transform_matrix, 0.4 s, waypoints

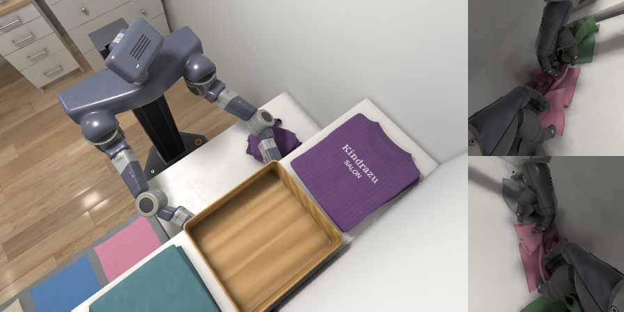R 713 11 44, 0 0 -100, 64 76 0, 33, tips 15 24 124, 21 71 125, 4 72 125, -12 73 122, -28 75 109. L 699 147 42, 0 0 -100, -81 58 1, 35, tips 15 -23 124, 21 -72 125, 4 -74 125, -12 -72 122, -28 -74 109. Base. Camera 738 -99 1286, -30 22 -93, 59 81 0
right matrix: -0.765 0.644 -0.002 0.713 0.644 0.765 0.002 0.011 0.003 0.000 -1.000 0.044; gripper: 0.033; thumb: 0.015 0.024 0.124; index: 0.021 0.071 0.125; middle: 0.004 0.072 0.125; ring: -0.012 0.073 0.122; little: -0.028 0.075 0.109
left matrix: -0.583 -0.812 -0.004 0.699 -0.812 0.583 0.003 0.147 0.000 0.005 -1.000 0.042; gripper: 0.035; thumb: 0.015 -0.023 0.124; index: 0.021 -0.072 0.125; middle: 0.004 -0.074 0.125; ring: -0.012 -0.072 0.122; little: -0.028 -0.074 0.109
base: 0.000 0.000 0.000

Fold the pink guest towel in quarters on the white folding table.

right matrix: -0.764 0.645 0.000 0.713 0.645 0.764 0.001 0.010 0.001 0.001 -1.000 0.026; gripper: 0.035; thumb: 0.015 0.022 0.124; index: 0.021 0.072 0.125; middle: 0.004 0.073 0.125; ring: -0.012 0.072 0.122; little: -0.028 0.076 0.109
left matrix: -0.583 -0.812 -0.002 0.700 -0.812 0.583 0.004 0.146 -0.002 0.004 -1.000 0.025; gripper: 0.038; thumb: 0.015 -0.020 0.124; index: 0.021 -0.073 0.125; middle: 0.004 -0.073 0.125; ring: -0.012 -0.074 0.122; little: -0.027 -0.076 0.109
